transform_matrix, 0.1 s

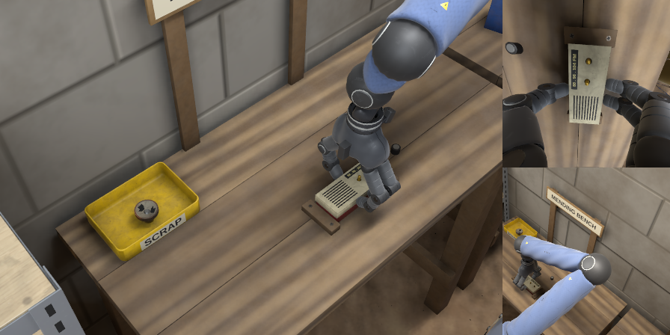R 519 32 882, 3 0 -100, -100 -3 -3, 56, tips 0 -39 168, 15 39 165, -15 39 165. Base. Camera 43 625 1820, 52 -39 -76, -63 -78 -3
matrix: 0.034 -0.999 0.028 0.519 -0.999 -0.034 -0.003 0.032 0.004 -0.028 -1.000 0.882; gripper: 0.056; thumb: 0.000 -0.039 0.168; index: 0.015 0.039 0.165; middle: -0.015 0.039 0.165
base: 0.000 0.000 0.000

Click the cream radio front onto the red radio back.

matrix: 0.034 -0.999 0.025 0.519 -0.999 -0.035 -0.004 0.032 0.005 -0.024 -1.000 0.886; gripper: 0.059; thumb: 0.000 -0.041 0.173; index: 0.015 0.040 0.170; middle: -0.015 0.040 0.170
